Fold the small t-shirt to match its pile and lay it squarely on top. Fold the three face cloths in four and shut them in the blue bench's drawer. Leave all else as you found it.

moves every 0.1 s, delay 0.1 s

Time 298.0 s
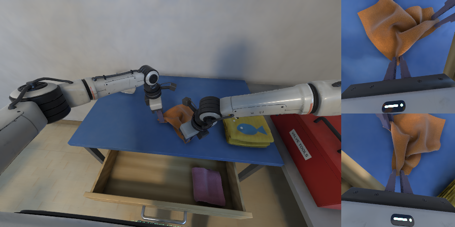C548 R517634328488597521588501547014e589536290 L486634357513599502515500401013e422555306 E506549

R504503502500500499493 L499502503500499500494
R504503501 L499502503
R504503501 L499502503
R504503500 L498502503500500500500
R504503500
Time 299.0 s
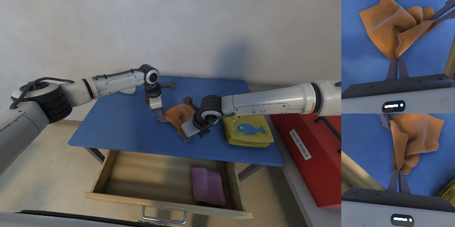C548 R519632328488597521587500549006e591535289 L486633358514599502516500401006e423554306 E506549

R501473497500490499500 L495472492500501500500
R501474498499489500500 L495472491499502501500
R502475497498488500500 L494474489498503501500
R502474496498487500500e507486494 L493474487498504501500e489485499
R502475496498487500500e507487494 L493474486498504501500
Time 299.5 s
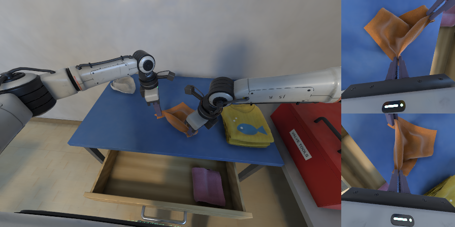C548 R519618327484597517576501565005e595528286 L484618353513599501512499401006e416548305 E506549

R502475496498487500500e505489495 L493475486498504501500
R502475496498487500500 L493476487498504501500
R502476496498487500495 L493475487498503501500
R502475496498487500500 L493474486498503501500
R503475496498488500500 L493475486498504501500
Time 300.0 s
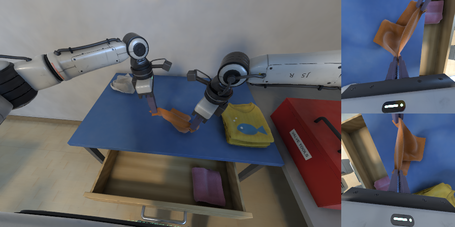C548 R520604325480598510557503582005e598522283 L480604345512599497505497400006e410541304 E506549

R503475496498488500500 L493475485498504501500
R502475495497488500500 L493475484498504501500
R502475494497488499500 L493475483497503502500
R502475494497488499500 L494475482497503502500
R502475494496488499500 L495475481497504502500e497485498
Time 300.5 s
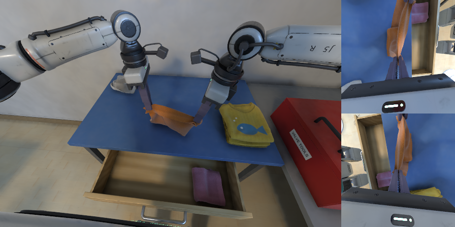C548 R521590322479598501537507593003e599518282 L477591337510599493498493400006e406535303 E506549

R502475494496488499500 L495475480497504502500
R502475494497488499500 L494474480497503502500
R502475494497489499500 L494474480496503502500
R502477495497490499500 L494476482497503502500e497486497
R502486497498493499500 L496486489498502501500e499488498
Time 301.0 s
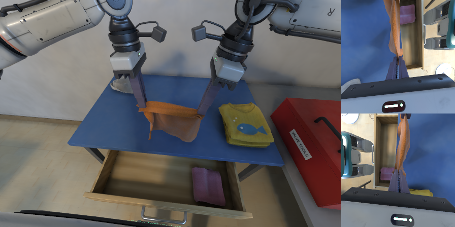C548 R521576319480598491516512598003e597514282 L475576326507599488492488401006e405528302 E506549

Le500494499
L498501500499500501500
hold
hold
hold
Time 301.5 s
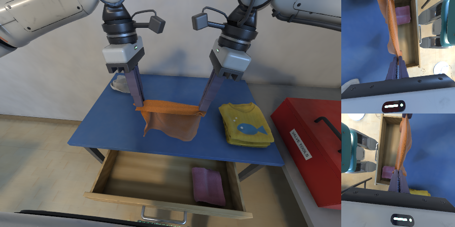C548 R521572318480597488510514599003e596513282 L474573323506599486490486401006e404525301 E506549

hold
hold
hold
hold
hold
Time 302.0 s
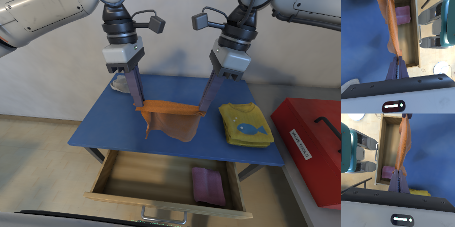C548 R521572318480597488510514599003e596513283 L474572323506599486490486401006e404525301 E506549

hold
hold
hold
hold
hold
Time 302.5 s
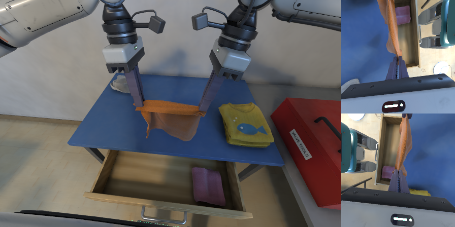C548 R521572318480597488510514599003e596513283 L474573323506599486490486401006e404525301 E506549

hold
hold
hold
hold
hold
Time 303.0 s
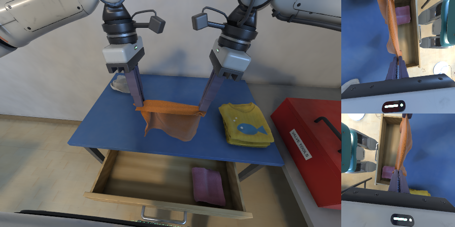C548 R521572318480597488509514599003e596513283 L474573323506599486490486401006e404525301 E506549

hold
hold
hold
hold
hold
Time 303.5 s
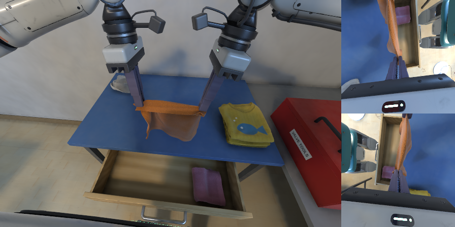C548 R521572318480597488509514599003e596513283 L474573323506599486490486401006e404525301 E506549

hold
hold
hold
hold
hold
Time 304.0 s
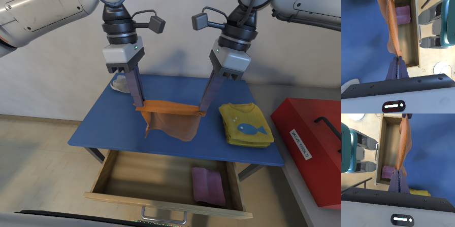C548 R521572318480597488509514599003e596513283 L474573323506599486490486401006e404525301 E506549

hold
hold
hold
hold
hold
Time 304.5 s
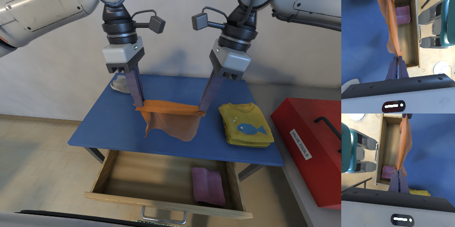C548 R521572318480597488509514599003e596513283 L474573323506599486490486401006e404525301 E506549

hold
hold
hold
hold
hold
